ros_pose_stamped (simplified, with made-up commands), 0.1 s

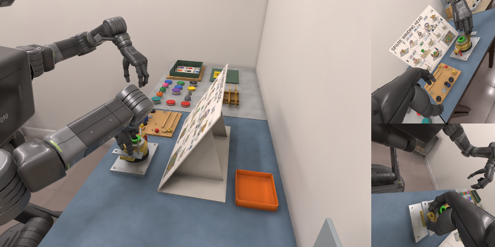R 464 -77 83, 10 9 -99, -54 84 2, 23, tips 15 27 125, 24 66 126, 7 66 125, -10 40 66, -22 39 59. L 434 274 162, 0 0 -100, -81 58 0, 61, tips 15 -9 124, 24 -85 126, 6 -85 125, -10 -40 66, -21 -40 59. Base. Camera 619 -703 533, 2 87 -50, 100 -1 3
right_pose: {position: {x: 0.4642, y: -0.0767, z: 0.0831}, orientation: {x: -0.281, y: 0.957, z: 0.028, w: 0.062}}
right_gripper: {position: 0.0234}
right_thumb: {thumb_x: 0.0149, thumb_y: 0.0275, thumb_z: 0.1246}
right_index: {index_x: 0.0242, index_y: 0.0659, index_z: 0.1259}
right_middle: {middle_x: 0.0067, middle_y: 0.0658, middle_z: 0.1251}
right_ring: {ring_x: -0.0097, ring_y: 0.0398, ring_z: 0.0657}
right_little: {little_x: -0.0218, little_y: 0.0395, little_z: 0.0593}
left_pose: {position: {x: 0.4341, y: 0.2742, z: 0.1615}, orientation: {x: -0.458, y: 0.889, z: 0.001, w: 0.001}}
left_gripper: {position: 0.0609}
left_thumb: {thumb_x: 0.0154, thumb_y: -0.0090, thumb_z: 0.1244}
left_index: {index_x: 0.0243, index_y: -0.0851, index_z: 0.1256}
left_middle: {middle_x: 0.0062, middle_y: -0.0848, middle_z: 0.1253}
left_ring: {ring_x: -0.0097, ring_y: -0.0399, ring_z: 0.0662}
left_little: {little_x: -0.0209, little_y: -0.0395, little_z: 0.0592}
base: {forward: 0.0000, left: 0.0000, turn_left: 0.000}

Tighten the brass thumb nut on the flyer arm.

right_pose: {position: {x: 0.4639, y: -0.0762, z: 0.0828}, orientation: {x: -0.374, y: 0.925, z: 0.034, w: 0.058}}
right_gripper: {position: 0.0235}
right_thumb: {thumb_x: 0.0144, thumb_y: 0.0277, thumb_z: 0.1247}
right_index: {index_x: 0.0242, index_y: 0.0660, index_z: 0.1259}
right_middle: {middle_x: 0.0067, middle_y: 0.0659, middle_z: 0.1251}
right_ring: {ring_x: -0.0097, ring_y: 0.0398, ring_z: 0.0649}
right_little: {little_x: -0.0217, little_y: 0.0395, little_z: 0.0595}
left_pose: {position: {x: 0.4343, y: 0.2742, z: 0.1615}, orientation: {x: -0.458, y: 0.889, z: 0.001, w: 0.001}}
left_thumb: {thumb_x: 0.0154, thumb_y: -0.0093, thumb_z: 0.1244}
left_index: {index_x: 0.0243, index_y: -0.0854, index_z: 0.1255}
left_middle: {middle_x: 0.0063, middle_y: -0.0848, middle_z: 0.1253}
left_ring: {ring_x: -0.0097, ring_y: -0.0401, ring_z: 0.0656}
left_little: {little_x: -0.0216, little_y: -0.0395, little_z: 0.0586}
